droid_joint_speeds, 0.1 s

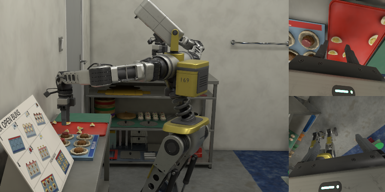R joints 115 75 -78 130 -60 112 -117, 275 -279 1135, 0 0 -100, -1 -100 0, 110. L joints 95 82 -104 103 89 -81 50, 384 427 925, 0 0 -100, 47 -88 0, 52. Torso joints 426. Camera -813 1714 1429, 50 -84 -21, -86 -52 3

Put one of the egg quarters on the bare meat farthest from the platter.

[0.00, -0.01, 0.00, -0.01, 0.00, 0.00, 0.01, 0.00, -0.27, -0.05, -0.11, -0.04, -0.11, 0.36, 0.03, 0.53, -0.001]
